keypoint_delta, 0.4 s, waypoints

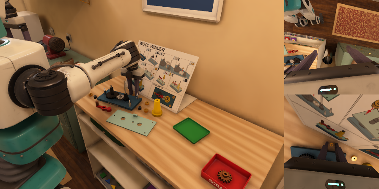R -68 602 938, 1 100 0, 88 -1 -47, 29. L -630 321 949, 0 100 0, -89 0 46, 128. Base. Camera 1454, -2 54 84, 100 3 0

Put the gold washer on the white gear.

R500500500515500492485500508 L499500500 B500500500
